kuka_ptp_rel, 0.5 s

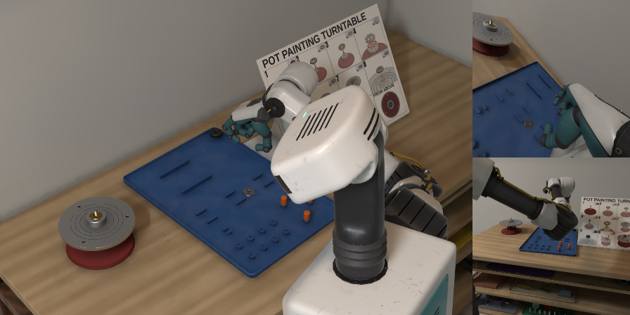R joints 28 55 97 55 -77 3, 530 -494 878, 0 0 -100, 100 6 0, 24, tips 16 20 107, 16 74 107, 6 44 74, -10 40 66, -21 39 60. Torso joints 245. Base. Camera -233 656 1930, 45 -65 -62, -82 -57 0

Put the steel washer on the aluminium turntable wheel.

PTP_REL {A1 -0.38, A2 0.53, A3 -0.30, A4 0.56, A5 0.61, A6 -0.23}
GRIP(24.2)
